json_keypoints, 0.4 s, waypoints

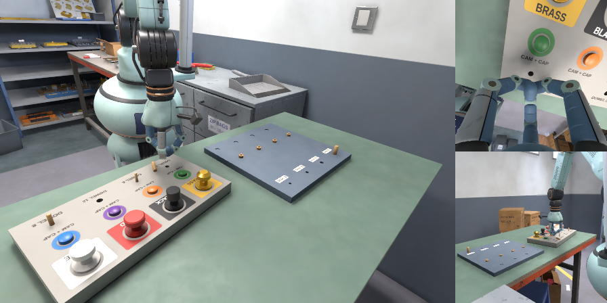R 384 -101 62, 1 -1 -100, 5 -100 1, 0, tips 0 -6 135, 2 6 134, 7 -5 121. Base. Camera 922 -316 383, -70 53 -47, 59 81 4
{"arm": {"points": [383.0, -100.6, 181.6, 383.5, -91.4, 61.6, 384.4, -111.4, 61.7], "thumb": [0.0, -5.9, 134.7], "index": [2.2, 6.1, 133.5], "middle": [7.1, -5.3, 121.3]}, "base": [0.0, 0.0, 0.000]}

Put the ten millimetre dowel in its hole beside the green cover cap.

{"arm": {"points": [383.2, -101.3, 181.4, 383.1, -92.1, 61.3, 385.0, -112.0, 61.5], "thumb": [0.0, -4.0, 131.7], "index": [2.3, 2.2, 131.5], "middle": [-2.9, 1.7, 132.3]}}
